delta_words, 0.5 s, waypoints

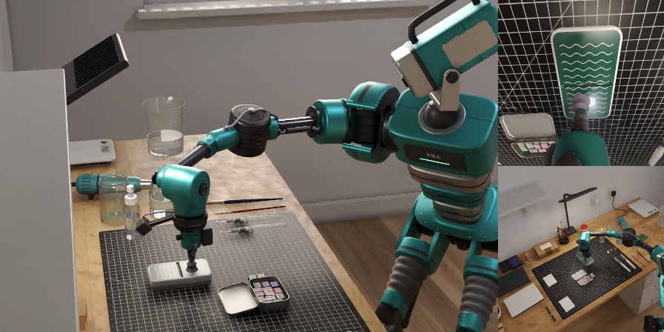R -116 795 1402, 0 100 0, -41 0 91, 40. Camera 823, 0 38 93, 100 0 0

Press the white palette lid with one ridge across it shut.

R right 21 up 64 away 3 tipaway 0
